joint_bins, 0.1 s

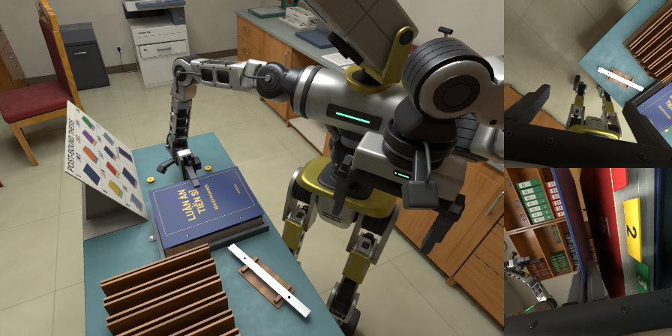R joints 32 88 -113 79 30 86 -77, 210 -406 94, 51 85 -13, -7 -10 -99, 3. L joints 129 35 -98 100 -56 99 -115, 383 128 433, 0 0 -100, 0 -100 0, 110. Torso joints 476. Base. Camera 707 123 755, -65 -41 -64, -54 84 1

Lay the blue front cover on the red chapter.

128 129 128 130 128 126 127 0 128 128 128 128 128 128 128 255 128 128 128 128
